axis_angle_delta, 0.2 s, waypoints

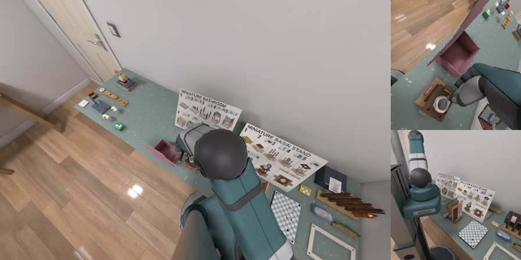R 39 457 116, 27 -39 -88, -37 80 -47, 1, tips 15 35 124, 16 58 125, 7 44 74. Base. Head 61 62. Camera -29 229 900, 22 40 -89, 87 -49 0

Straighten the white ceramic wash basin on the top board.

position: -0.2 0.1 0.5; rotation: -0.13 -0.98 -0.13 0.2; gripper: 0.1; thumb: 0.0 0.0 0.0; index: 0.0 0.1 0.0; middle: 0.0 0.0 0.0
